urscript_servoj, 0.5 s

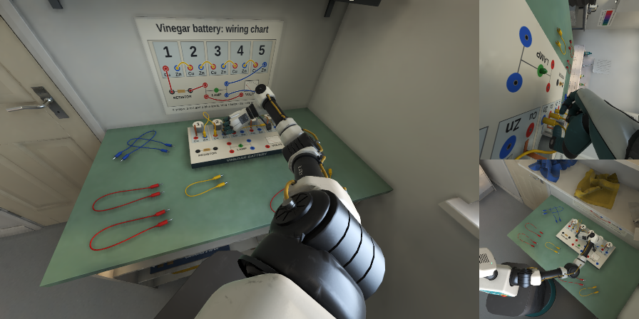R joints 33 60 61 110 -87 -139, 514 -531 921, 77 14 -62, -17 98 0, 12, tips 17 28 107, 17 67 108, 7 43 71, -10 41 61, -22 40 56. Torso joints 304. Base. Head -50 45. Camera 75 -69 1403, 40 -54 -74, -77 -64 5
servoj([0.5737, 1.0524, 1.0584, 1.9139, -1.5197, -2.4283])
rq_move(223)
set_thumb([0.017, 0.028, 0.107])
set_index([0.017, 0.067, 0.108])
set_middle([0.007, 0.043, 0.071])
set_ring([-0.010, 0.041, 0.061])
set_little([-0.022, 0.040, 0.056])
set_torso([0.304])
set_base([0.000, 0.000, 0.0000])
set_head([-0.8813, 0.7848])

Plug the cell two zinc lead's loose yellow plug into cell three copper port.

servoj([0.5417, 1.0882, 1.0936, 1.9611, -1.5062, -2.4128])
rq_move(219)
set_thumb([0.017, 0.025, 0.106])
set_index([0.017, 0.069, 0.108])
set_middle([0.007, 0.043, 0.074])
set_ring([-0.010, 0.041, 0.065])
set_little([-0.021, 0.040, 0.058])
